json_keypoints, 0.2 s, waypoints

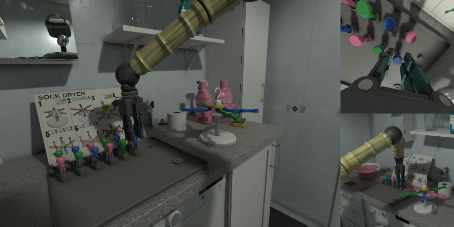R 883 -95 90, 1 -1 -100, 11 -99 1, 29. Base. Camera 326 224 307, 71 -66 -22, -69 -72 -5
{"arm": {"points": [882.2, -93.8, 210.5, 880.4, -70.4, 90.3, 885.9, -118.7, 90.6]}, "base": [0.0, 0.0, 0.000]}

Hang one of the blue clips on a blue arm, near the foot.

{"arm": {"points": [882.2, -94.2, 210.2, 882.1, -85.0, 90.2, 884.4, -104.8, 90.3]}, "base": [0.1, 0.0, 0.000]}
